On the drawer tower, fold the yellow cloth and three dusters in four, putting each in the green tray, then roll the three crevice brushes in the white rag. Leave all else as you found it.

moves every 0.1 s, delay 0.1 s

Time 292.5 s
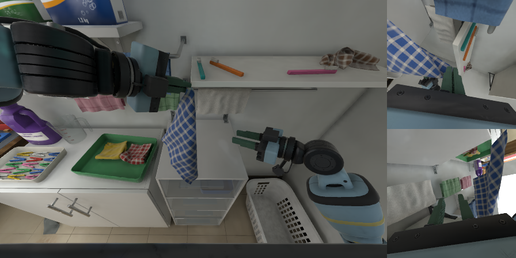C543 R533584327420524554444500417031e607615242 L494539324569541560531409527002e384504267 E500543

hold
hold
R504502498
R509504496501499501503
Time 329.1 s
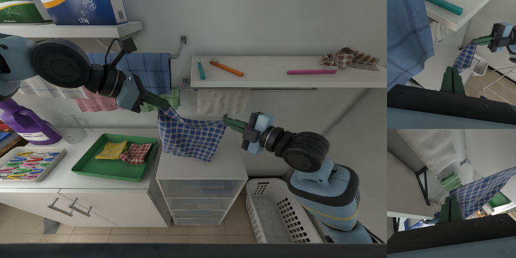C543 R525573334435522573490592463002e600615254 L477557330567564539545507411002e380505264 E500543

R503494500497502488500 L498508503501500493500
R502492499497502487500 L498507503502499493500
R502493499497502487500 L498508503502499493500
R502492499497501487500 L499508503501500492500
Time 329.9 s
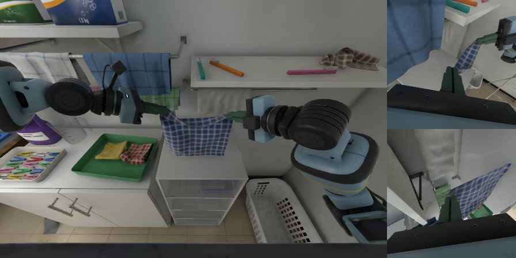C543 R527567334452548574521588457002e602598275 L476564333579546541546501411002e373518266 E500543

R500496499498501494500 L499505502501500496500
R500497500499501496500
hold
hold
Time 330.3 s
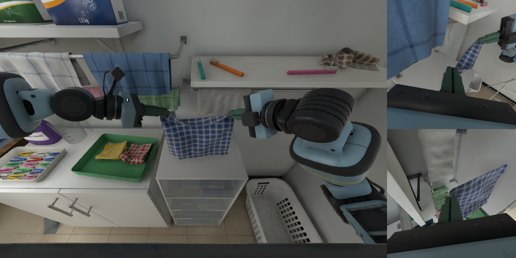C543 R527565334457553573527585455002e601593280 L476566333581542541546500411002e371524266 E500543

hold
hold
hold
hold
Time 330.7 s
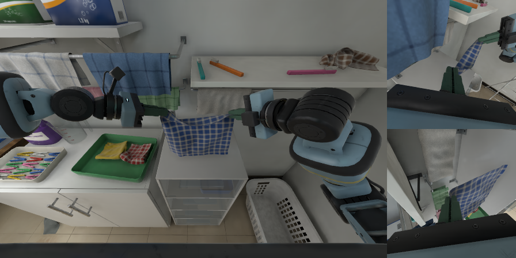C543 R527566334457553573527585455002e601593280 L476566333581542541546500411002e371524266 E500543

hold
hold
hold
hold
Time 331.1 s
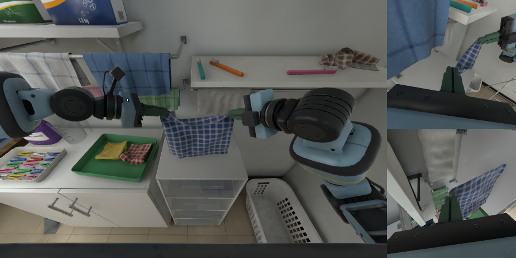C543 R527566334457553573527585455002e601593280 L476566333581542541546500411002e371524266 E500543

hold
hold
hold
hold
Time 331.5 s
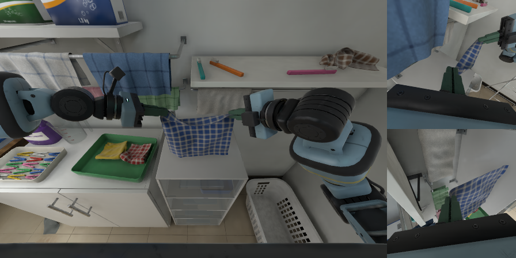C543 R527566334457553573527585455002e601593280 L476566333581542541546500411002e371524266 E500543

hold
hold
R501504500 L499504500502500500500
R501508501 L499508501505501501500
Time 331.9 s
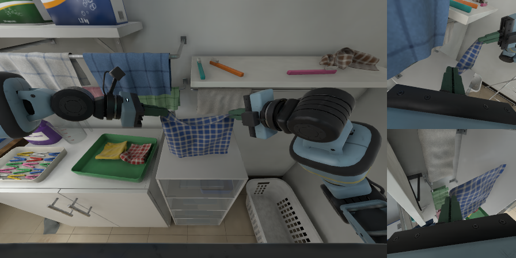C543 R527566334457553573527585455002e601593280 L476566333581542542546500411002e371524266 E500543

R502512502 L498511502508502501500
R503514503500501500500 L498514503509503501500
R503516503 L498515503510504502500
R502514504501501500500 L498514504511504502500
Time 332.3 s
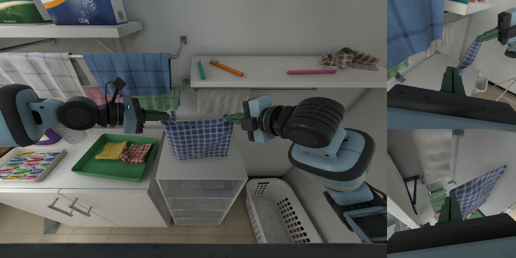C543 R528571335458553574527585454002e602596277 L475571334582538543542511410002e370527267 E500543

R501512505501501500500e499510492 L498512505512503503500
R501511506500502500500 L499511506512503504500
R501509507500502500500 L500509507512503505500
R500508508 L499509508511503505500
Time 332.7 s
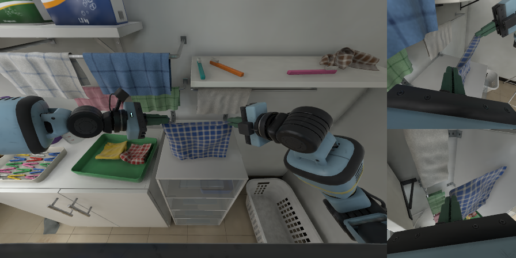C543 R529576337459552575526585454002e603600273 L475576336582535545536529411002e369533268 E500543

R500508509500501500500 L499508509511503505500
R500508510500502500500 L498508510511503504500
R500507510501502500500 L499508511512503504500
R500509510501502500500 L498510511511503505500
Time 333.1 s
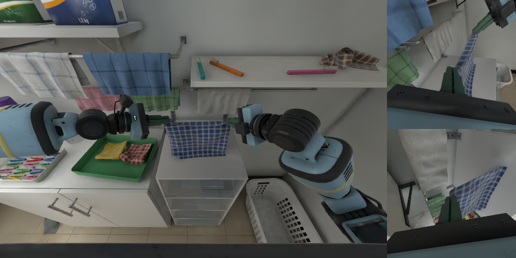C543 R528580341460552576525585454002e602601272 L475579340582532547530545416002e369540270 E500543

R501510511500502500500 L499510511510503504500
R501512512500502500500 L499512512509503504500
R501512514501502501500 L499513514508503504500
R501514515500503501500 L499514515507502504500
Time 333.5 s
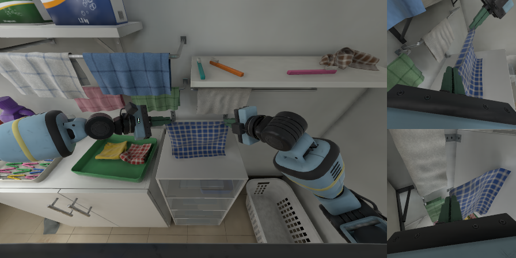C543 R528584346462551577523586454002e601603271 L475584345583530547522559423002e370552271 E500543

R501515515500503500500 L499515515508502504500
R500514515501502500500 L499515516508502504500
R500515515501502500500 L499515516507503505500
R501515514500503500500 L499514515507503505500
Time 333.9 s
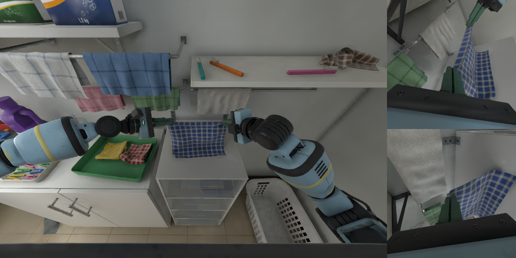C543 R528590353464551578521586454002e599605271 L475590352583530547516568429002e373563273 E500543

R501514514500503500500 L499515514507503506500
R501514514501503500500 L499515514507503506500
R501513513501503500500 L499514513506503506500
R501513511 L499513512505503506500
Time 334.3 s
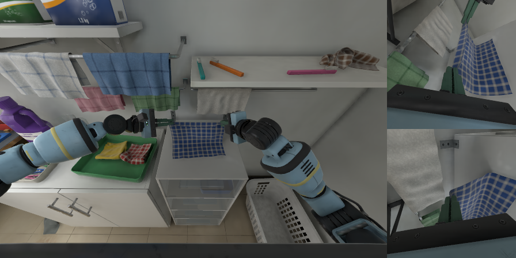C543 R528597359467550580519587454002e597606270 L475596358583532546506576435002e377570275 E500543

R501510509500502500500 L499510510504502505500
R501507507 L499507507503501503500
R501504504 L499504503502501502500
hold
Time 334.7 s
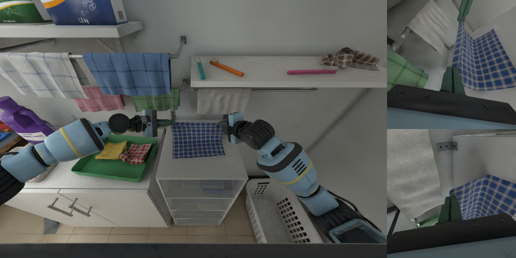C543 R528601362469550581518587453002e595608270 L474600361582535545499580440002e380574277 E500543

hold
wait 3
R500503500500502500500 L499502500501501501500
R500507501 L500505499502503501500
R500510501500503500500 L500508498503505501500e503507500
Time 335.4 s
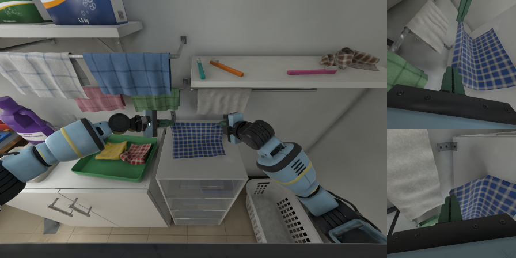C543 R528601362469550581517587453002e594608270 L474601361583535544498580440002e381575277 E500543

R501512500500504500500 L501509496504507502500e503508499
R501512498500505500500 L501509494505508503500
R502512496500505500500 L501509491506509503500
R502511492500506500500 L501509488506510503500
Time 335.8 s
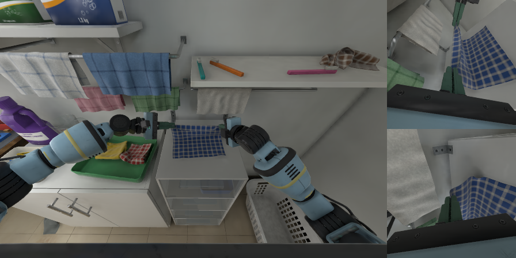C543 R528606362473550583515587453002e593611268 L475604360586535538490583446002e382578277 E500543

R502510488500506499500 L501509486506510503500
R501509488500505499500 L501509486505509502500
R502509489500505500500 L501509486504509502500
R502509490500504500500 L501510487504508502500
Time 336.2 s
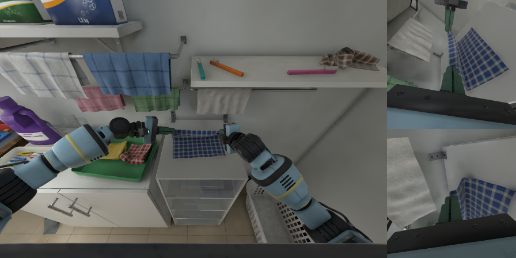C543 R529610358480550584512587452002e591614264 L475608354589535529480587455002e383582275 E500543

R502508490500504500500e495509488 L501509487504507502500
R502508490500504500500 L501510487504507502500
R501509489500504500500 L500510488504507502500
R501509490500503500500 L501511489504506502500
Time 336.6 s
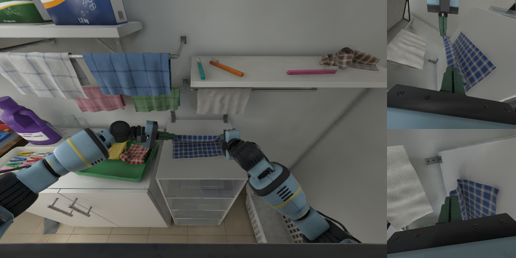C543 R530614354485550586508587451002e589618259 L476612349591536520473589463002e383585274 E500543

R501508491500503500500 L501511489503505502500
R502510491500503500500 L501511489503505502500
R501510491500503500500 L500511490503505501500
R501510492 L500512490502504501500
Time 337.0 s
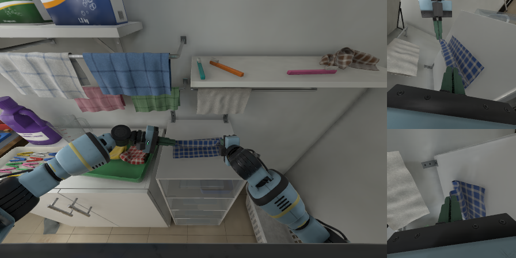C543 R530618350489550586506587451002e589620254 L476617344591538515468590470002e383587272 E500543

R501510493500502500500 L501511492502504501500
R501508495 L501508494502503501500
R501506496500501500500 L500507495501502501500
L500504497
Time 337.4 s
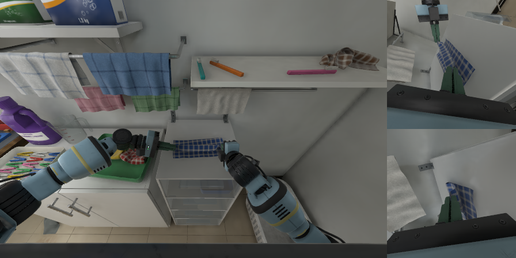C543 R531622347491549586505587451002e588622250 L477621340592538511465590475002e384590271 E500543

R500502499
hold
hold
hold
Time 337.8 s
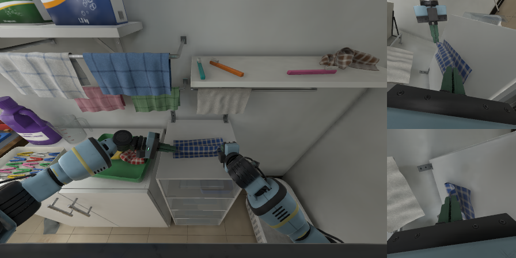C543 R531623346492550586505587451002e589622250 L477622340592539510464590476002e384590271 E500543

R500500497 L500500497
R500501495 L500501494500501500500e496497498
R500502494 L499503492
R500504494499500500500 L499504493
R500507496 L500508496
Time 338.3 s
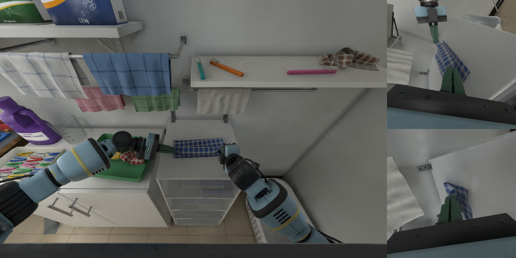C543 R531623344492550586505587451002e589623248 L477622338592539509464590476002e382589270 E500543

R500510499 L500510500
R500511502 L499511501
R500510503 L499510502
R500507502 L499508502
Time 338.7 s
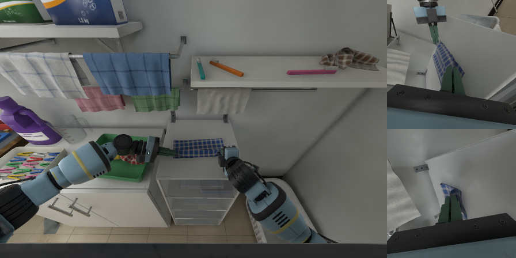C543 R531627344492550586505586450002e589623247 L477626337592539509464590476002e383591269 E500543

R501505502 L500505502
L500503501
hold
R500500500
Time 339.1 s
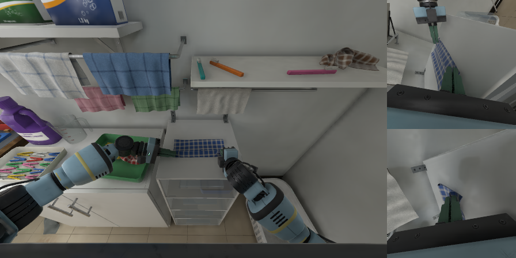C543 R531629344491550586505586450002e589623246 L476629337592539509464590476002e384592269 E500543

hold
R500500500500500500511 L500500500500500500511
L500499500
R500500500 L499500500
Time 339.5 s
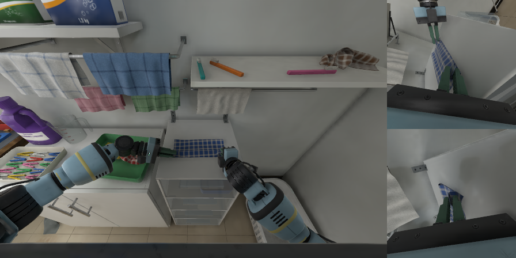C543 R531628345491550586505587451012e589623247 L477628338592538509465591476012e384592270 E500543

hold
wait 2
R502502496 L496502499
R504502493499500500503 L492502499500500501503
R506502489 L487501498
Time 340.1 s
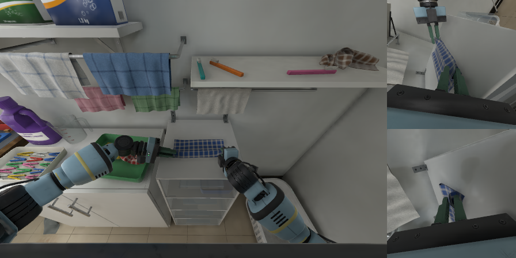C543 R531628344491550586505587450012e589623246 L476628337592538509465590476012e384592269 E500543

R509502487499500499503 L483501498499500501504
R512500487 L481500498499500501500
R513498487499501500503 L481496498500500501504
R513495488500501501500 L484492499501500503500
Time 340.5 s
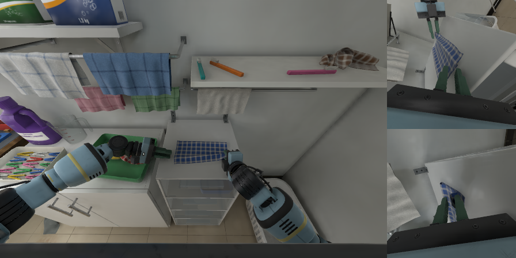C543 R535628339491550586505587450017e593623242 L470628336592539509464590476017e381591267 E500543

R513492490500502502500 L489490499501500505505
R514491493500504504500 L495488500502500508500
R513490494501505506504 L498488500503500511505e491478506
R513490495501506506500 L499488500504500513500e492475507
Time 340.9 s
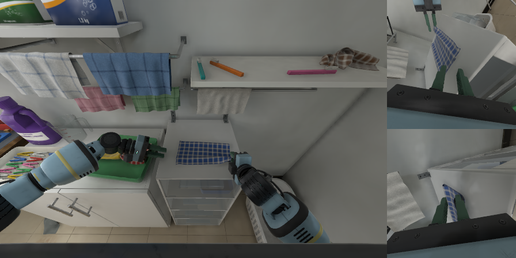C543 R541625335493550586501587450019e598622238 L465624336589545510458588477026e377586266 E500543

R513489496501506506500 L498488500504500513506
R513489498501506507500 L499488500504500513500
R514490499501506507505 L500489500503499513505
R514489499502507508500 L502488500503499512500
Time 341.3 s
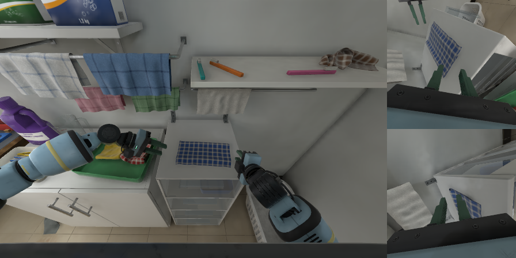C543 R546620334495548588488587452023e599622235 L464619336578561513441579482037e374577269 E500543

R514489499502507509500 L503489500503500512506
R514489500502507509500 L505490501503501513500
R515488501503508509504 L507489502504500513505
R516489500503508509500 L510490502504500513500
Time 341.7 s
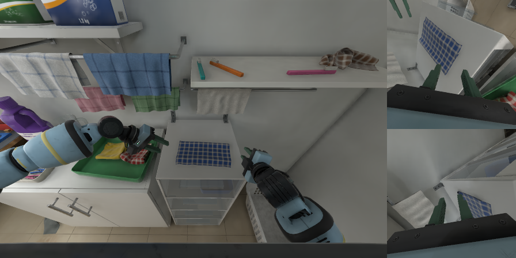C543 R552615333498545589472585456028e600622232 L465614337565574517428568486048e375570273 E500543

R515489500502508509500 L510490502503500513505
R514489500502507509500 L511490503503500512500
R514490500502506508503 L510491504503499511500
R512492500502505506500 L509494502503500509500
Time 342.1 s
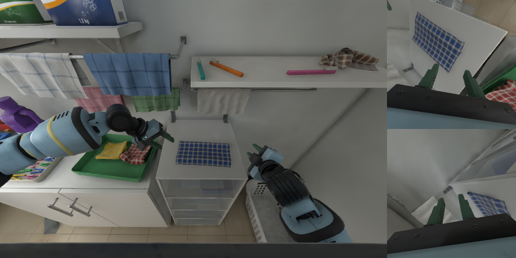C543 R559610334503542591456582463032e598623230 L469610338550584521416553489058e380565280 E500543

R508494500501504504500 L507495501502500506500
R504497500 L503498501501500503500
R501498500500501501500 L501499501500500501503
R500500500 L500500500
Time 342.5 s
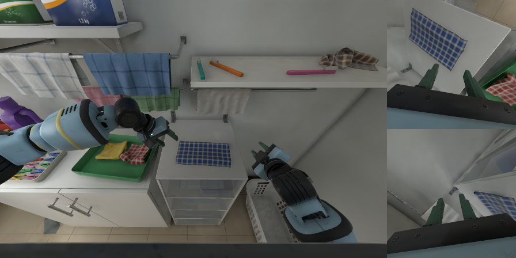C543 R562608334505541591448579467035e598624229 L472608339542587524412545490058e384562284 E500543

hold
hold
hold
L504501500501501502500
L510501500502501505505
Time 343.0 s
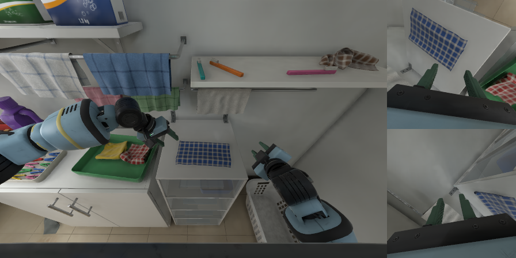C543 R563608334505541591448579467035e597624229 L472608339542588524411545490061e384562284 E500543

L516501501502502507500e517493514
L520502501503502509509e522491517
L522503502504503510500
L523503502504503511505
